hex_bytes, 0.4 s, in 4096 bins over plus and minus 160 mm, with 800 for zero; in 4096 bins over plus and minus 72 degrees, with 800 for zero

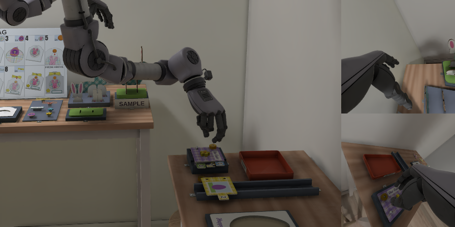R 118 525 1422, 1 100 1, 61 0 -80, 30, tips 15 24 124, 22 69 126, 5 69 125, -11 40 66, -27 38 59. L -286 326 2131, 0 100 0, -73 0 -68, 96, tips 15 12 123, 26 -105 124, 5 -106 125, -16 -106 122, -40 -102 103. Base. Camera 609, 0 31 95, 100 0 0

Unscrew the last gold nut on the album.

8B376591B8007F88E2B05800800800800800800800800800800800800800800800800800800800800800000800800800800800800800800800800800800800800800800800800
